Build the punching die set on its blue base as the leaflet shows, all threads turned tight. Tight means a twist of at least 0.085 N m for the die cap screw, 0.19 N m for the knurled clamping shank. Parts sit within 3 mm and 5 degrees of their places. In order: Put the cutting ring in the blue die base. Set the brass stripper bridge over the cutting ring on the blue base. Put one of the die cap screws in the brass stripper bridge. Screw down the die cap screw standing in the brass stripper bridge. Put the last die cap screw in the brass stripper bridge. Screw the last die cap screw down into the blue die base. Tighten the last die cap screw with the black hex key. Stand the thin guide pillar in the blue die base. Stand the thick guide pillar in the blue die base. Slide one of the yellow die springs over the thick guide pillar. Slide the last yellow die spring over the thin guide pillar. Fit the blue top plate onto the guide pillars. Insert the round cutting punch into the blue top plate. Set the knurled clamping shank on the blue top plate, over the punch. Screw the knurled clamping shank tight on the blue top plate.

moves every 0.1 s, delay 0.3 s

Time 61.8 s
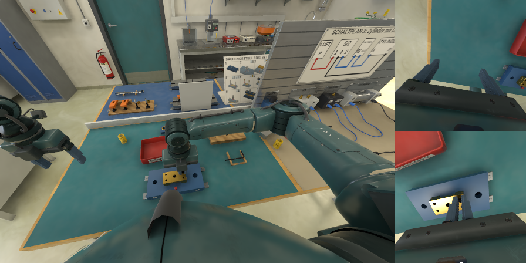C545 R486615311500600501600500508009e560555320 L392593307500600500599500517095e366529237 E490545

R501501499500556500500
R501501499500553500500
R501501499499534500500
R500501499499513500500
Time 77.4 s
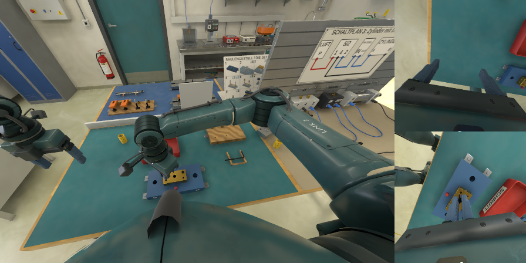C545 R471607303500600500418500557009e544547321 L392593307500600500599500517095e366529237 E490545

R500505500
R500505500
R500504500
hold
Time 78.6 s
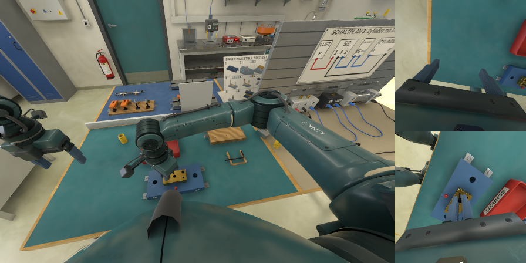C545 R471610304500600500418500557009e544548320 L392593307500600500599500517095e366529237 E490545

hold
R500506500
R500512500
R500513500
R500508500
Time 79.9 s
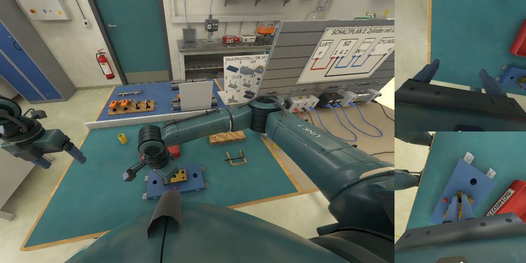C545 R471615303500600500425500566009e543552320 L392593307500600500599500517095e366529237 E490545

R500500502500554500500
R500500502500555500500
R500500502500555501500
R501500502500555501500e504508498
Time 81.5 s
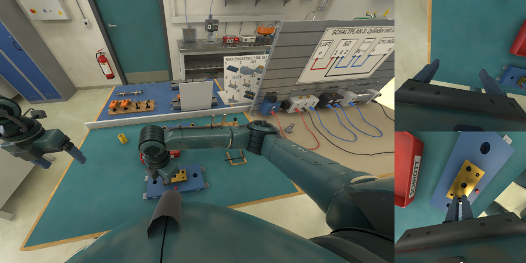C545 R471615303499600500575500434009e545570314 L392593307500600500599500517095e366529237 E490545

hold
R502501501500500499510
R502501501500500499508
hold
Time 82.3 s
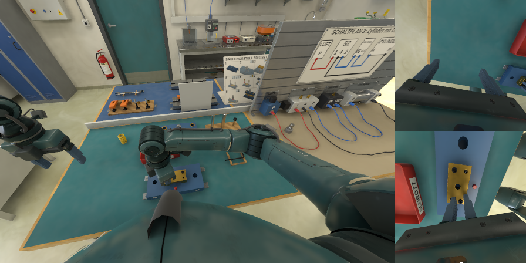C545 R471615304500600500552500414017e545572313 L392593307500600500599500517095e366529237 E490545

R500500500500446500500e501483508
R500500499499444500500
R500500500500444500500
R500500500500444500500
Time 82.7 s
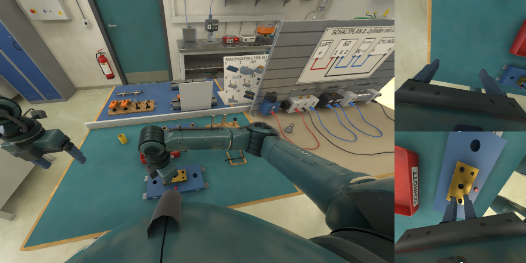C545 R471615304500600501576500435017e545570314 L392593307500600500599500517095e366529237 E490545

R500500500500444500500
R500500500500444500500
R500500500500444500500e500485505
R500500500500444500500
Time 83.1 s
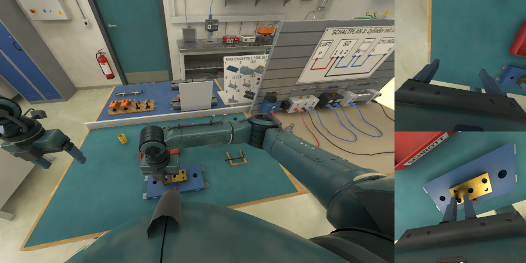C545 R471615303500600500600500509017e545564316 L392593307500600500599500517095e366529237 E490545

R500500500500444500500
R500500500501444500500
R500500500501445500500
R499499500500444500500
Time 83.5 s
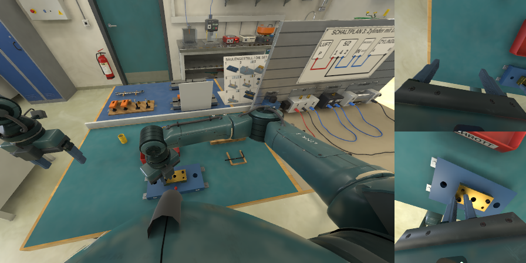C545 R471615303500600500562501578017e545558318 L392593307500600500599500517095e366529237 E490545

R500500500500444499500
R500500500500445500500e497489502
R500500500500444500500
R500500500500444500500
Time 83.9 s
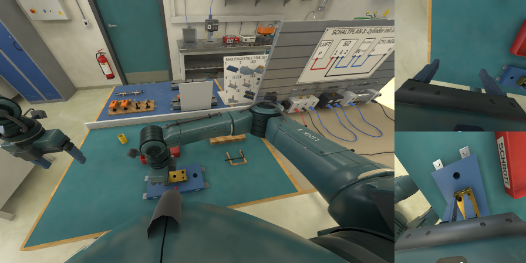C545 R471615303500600500485500599017e545555319 L392593307500600500599500517095e366529237 E490545

R500500500501444500500
R500500500501444500500
R499500500500444500500e497491501
R499500500500444500500
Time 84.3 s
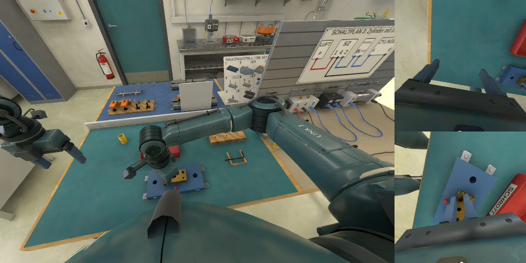C545 R471615303500600499419501559017e544551320 L392594307500600500599500517095e366529237 E490545

R500500500500444500500
R500500500500445500500
R500500500500444500500
R500500500500444500500e499492501
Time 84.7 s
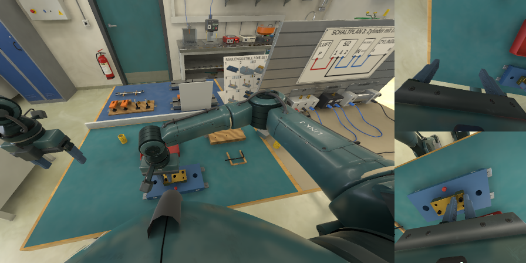C545 R471616303500600500402500481017e543548320 L392594307500600500599500517095e366529237 E490545

R500500500500444500500
R500499500501448500500
R500500500500467500500
R500500500500487500500
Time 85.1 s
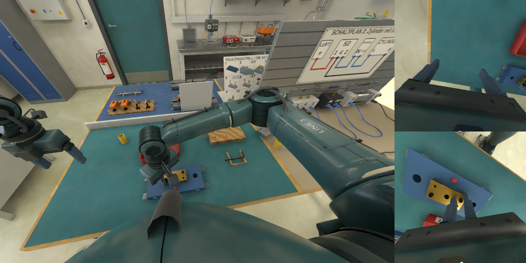C545 R471615303500600500446500416017e543545320 L392594307500600500599500517095e366529237 E490545

hold
R500500500500500500483
hold
hold
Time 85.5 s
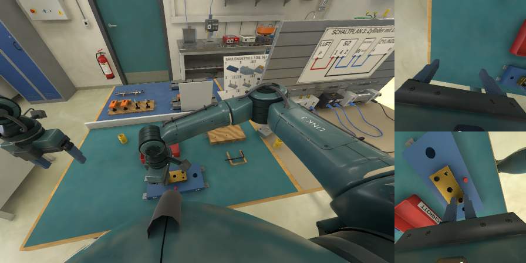C545 R471615303500600500493500400017e542544321 L392593307500600500599500517095e366529237 E490545

hold
R500500501500505500500
R500500501500523500500
R500500501500544500500e501501500
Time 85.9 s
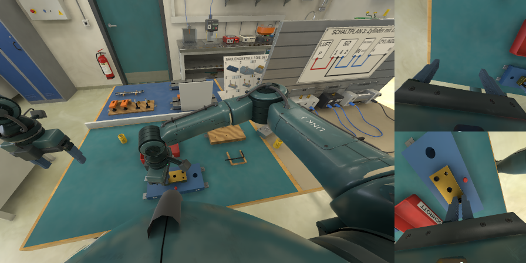C545 R471615303500600500493500400009e542544321 L392593307500600500599500517095e366529237 E490545

R500500501500555500500
R500500501500556500500
R500500501500557500500
R501500501500558500500
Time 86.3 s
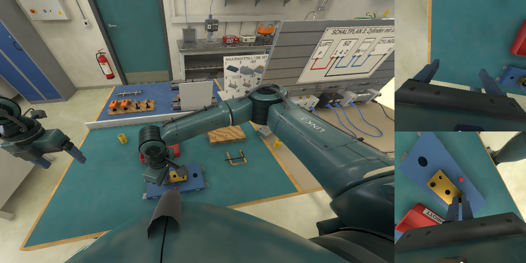C545 R471615303500600500462500408009e542545321 L392593307500600500599500517095e366529237 E490545

R501500501500557500500
R501500501500557500500e502503500
R501500501500557500500
R501500501500557499500
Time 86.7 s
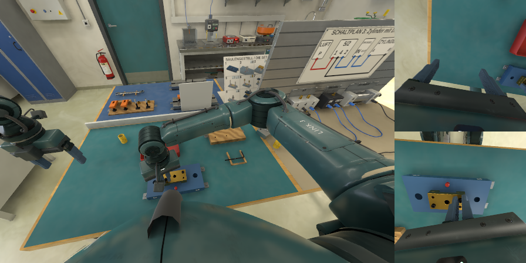C545 R471615303500600500407500464009e543548320 L392594307500600500599500517095e366529237 E490545

R502500501500558499500
R502500501500558499500
R502500501500557500500
R502500501500557500500
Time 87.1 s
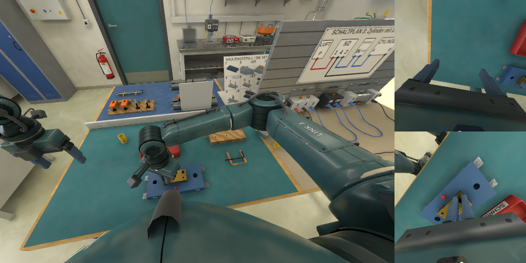C545 R471615303500600500410500544009e544550320 L392593307500600500599500517095e366529237 E490545

R502500501499556499500e502505499
R502500501499557499500
R502500500500557499500
R502500500500557499500
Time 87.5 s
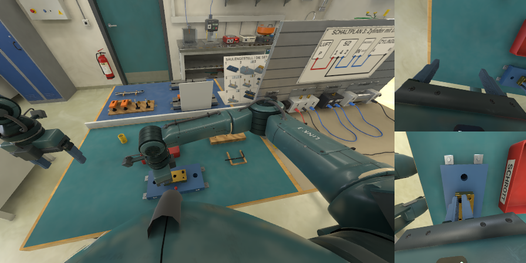C545 R471615303499600500472500596009e544554319 L392593307500600500599500517095e366529237 E490545

R502500500500557500500
R502500500500556500500
R502500500499557500500e501510497
R502500499499558500500
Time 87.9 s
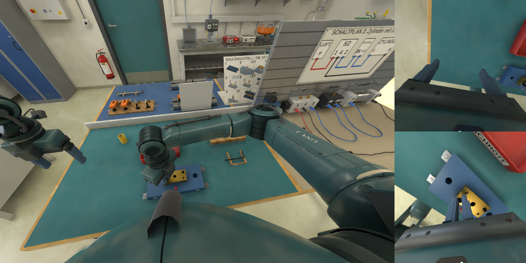C545 R471615303499600500551500586009e545558318 L392594307500600500599500517095e366529237 E490545

R502500499499556500500
R502500499499556500500
R501500499499557500500
R501500499500557499500e499513494
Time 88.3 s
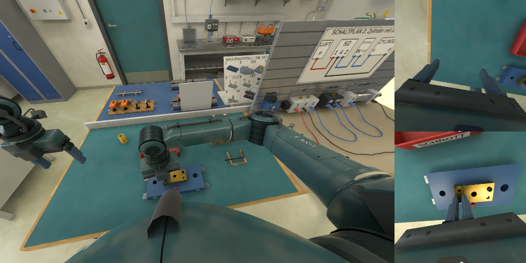C545 R471615303499600500598501520009e545562317 L392593307500600500599500517095e366529237 E490545

R501499499500556499500
R501499499500554500500
R501499500500535500500
hold
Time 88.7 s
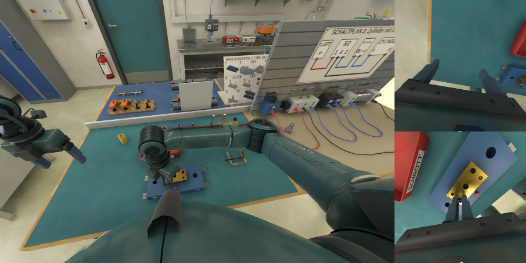C545 R471615303499600500582501443009e545568314 L392593307500600500599500517095e366529237 E490545

hold
hold
R501499500500500500510
R501499500500500500508
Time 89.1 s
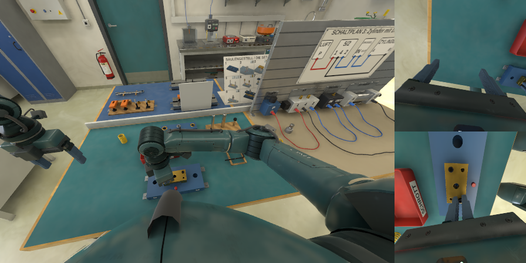C545 R471615303500600501543501410009e545573312 L392594307500600500599500517095e366529237 E490545

hold
hold
R499500500500487500500e500493504
R499500500500465500500
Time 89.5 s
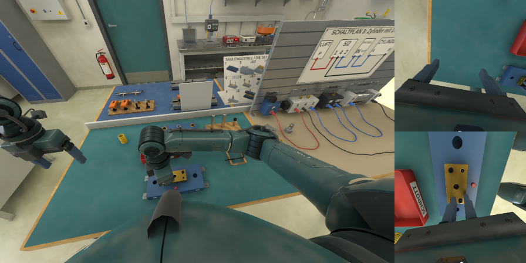C545 R471615303500600501543501410017e545573312 L392594307500600500599500517095e366529237 E490545

R500500500500450500500
R500500499500444500500
R500500500500443500500
R500500500500443500500e500484506
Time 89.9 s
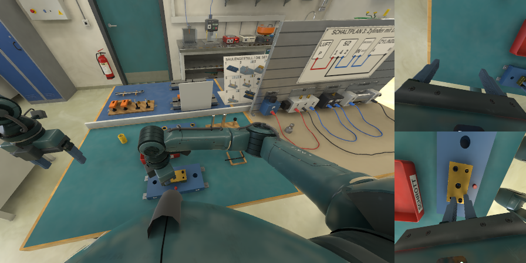C545 R471615303500600501562501422017e545570314 L392593307500600500599500517095e366529237 E490545

R500500500500443499500
R500500500500443500500
R500500500500443500500
R500500500500443500500
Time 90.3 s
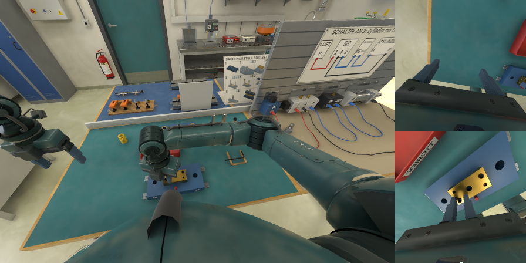C545 R471615303499600500600501491017e545565316 L392593307500600500599500517095e366529237 E490545

R500499500500443500500e498486504
R500500500500443500500
R500500501501443500500
R500500500500443500500
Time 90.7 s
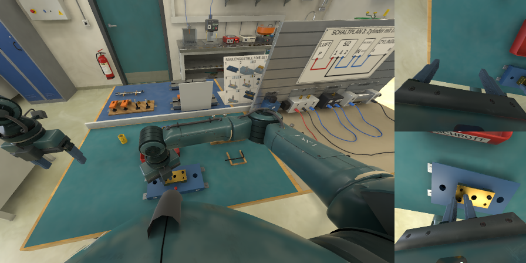C545 R471615303500600500574500567017e545560318 L392594307500600500599500517095e366529237 E490545

R500500500500443500500
R500500500500444500500e499488503
R500500500501443500500
R500500500501443500500
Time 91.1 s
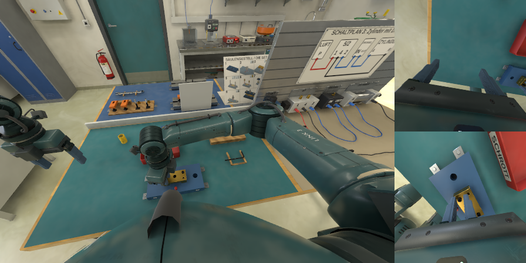C545 R471615303500600500501500600017e544555319 L392594307500600500599500517095e366529237 E490545

R500500500500443500500
R500500500500444500500
R500500500500443500500
R500499500501443500500e497490501
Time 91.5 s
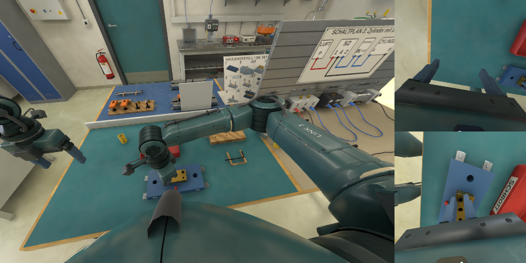C545 R471615303500600500427500569017e544551320 L392593307500600500599500517095e366529237 E490545

R500500500501443500500
R500500500500442500500
R500500500500443499500
R500500500500443500500
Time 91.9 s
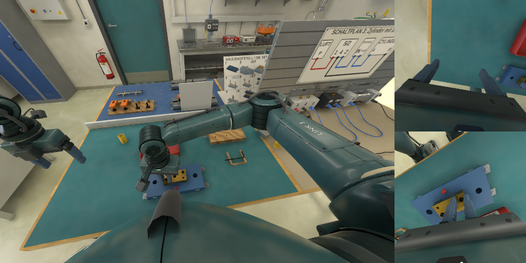C545 R471615303500600500400500495017e543548320 L392593307500600500599500517095e366529237 E490545

R500500500500443500500e499491501
R500500500500443500500
R500499500501456500500
R500500500500478500500
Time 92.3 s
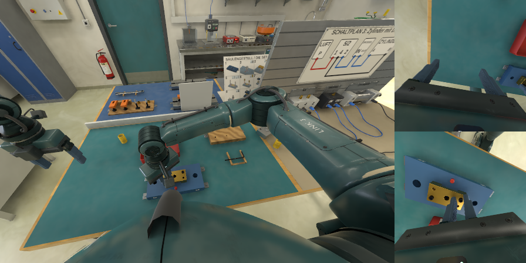C545 R471615303500600500437500423017e543546320 L392593307500600500599500517095e366529237 E490545

R500500500500494500500
hold
R500500500500500500483
hold
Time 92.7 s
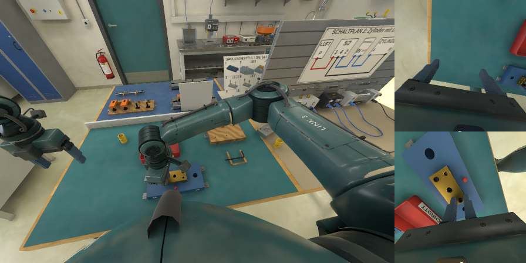C545 R471615303500600500492500400017e542543321 L392593307500600500599500517095e366529237 E490545

hold
hold
R500500501500513500500
R500500501500534500500
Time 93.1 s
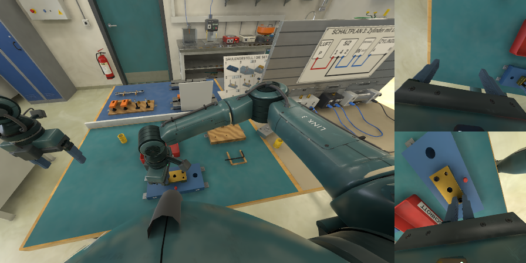C545 R471615303500600500493500400009e542543321 L392593307500600500599500517095e366529237 E490545

R500500501500550500500
R500500501500556500500
R500500501500557500500e502503500
R500500501500558500500
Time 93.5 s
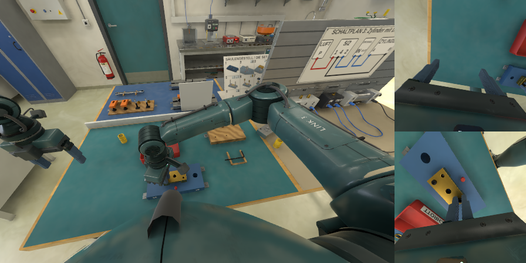C545 R471615303500600500471500404008e542544321 L392593307500600500599500517095e366529237 E490545

R501500501500558500500
R501500501500557500500
R501500502500557500500
R501500502500557500500e501505499
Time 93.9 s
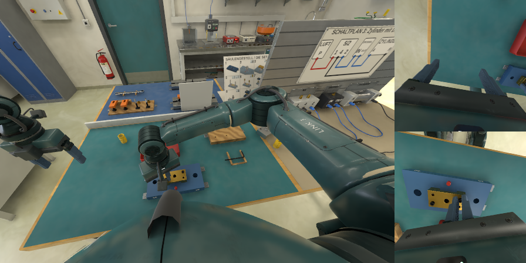C545 R471615303500600500411500455008e543546320 L392593307500600500599500517095e366529237 E490545

R501500502500557499500
R502500501500557499500
R502500501500557499500
R502500501500557500500
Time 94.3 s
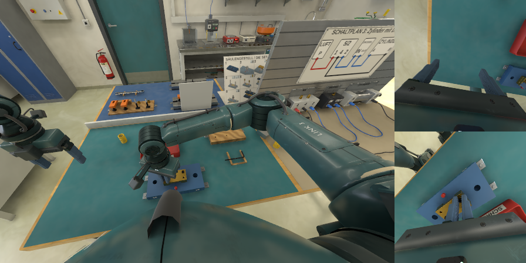C545 R471615303500600499406500535008e543550320 L392593307500600500599500517095e366529237 E490545

R502500501500557500500e502506499
R502500501500557499500
R502500501499557499500
R502500500499557499500
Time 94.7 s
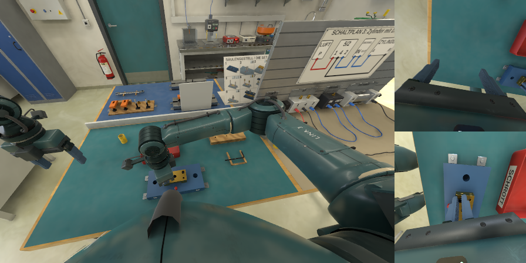C545 R471615303499600500462500593008e544554319 L392594307500600500599500517095e366529237 E490545

R502500500500557500500
R502500500500556499500e501508498
R502500500499557500500
R502500500499558500500
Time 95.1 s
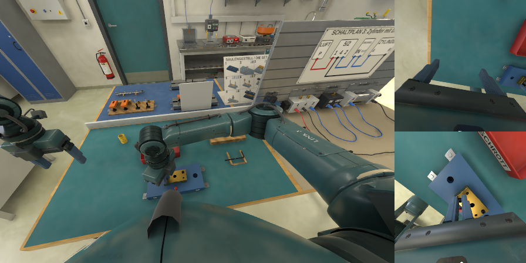C545 R471615303499600500543501590008e545557318 L392594307500600500599500517095e366529237 E490545

R502500499499558500500
R502500499500556499500
R501500499499556499500e500511496
R501500499499557500500
